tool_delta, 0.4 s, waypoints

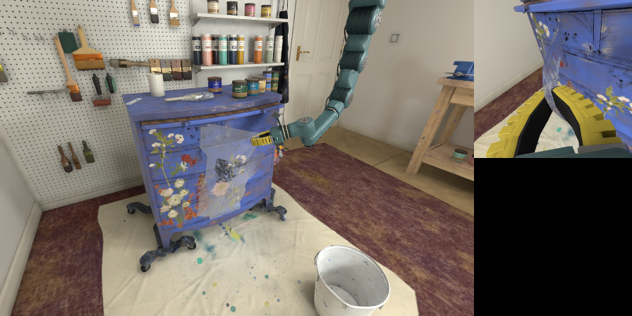R 72 391 883, -93 34 12, 12 -1 99, 0. Base. Camera 1119, 0 47 88, 100 -1 0

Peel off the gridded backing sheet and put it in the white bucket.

R474462449506484497501 B500500500
